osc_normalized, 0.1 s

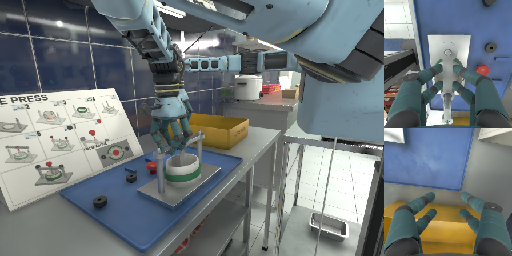R 583 -148 125, 0 0 -100, 100 6 0, 45, tips 19 -31 131, 19 31 131, -19 31 131, -19 -31 131. L 408 138 127, -3 -1 -100, 100 -8 -3, 15, tips 18 15 130, 19 -16 131, -19 -16 131, -19 15 131. Base. Camera 102 542 310, 50 -83 -25, -86 -51 -2

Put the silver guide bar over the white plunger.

[0.000, 0.000, 0.000, 0.000, 0.000, 0.000, 0.18, 0.000, 0.000, 0.000, 0.000, 0.000, 0.000, 0.000, 0.000, 0.000, 0.000, 0.000, 0.000, -0.002, 0.000, 0.003, 0.000, 0.000, 0.000, 0.56, 0.000, 0.025, 0.004, 0.000, -0.022, 0.001, 0.000, -0.025, 0.001, 0.000, 0.025, 0.001, 0.000, 0.000, 0.000]
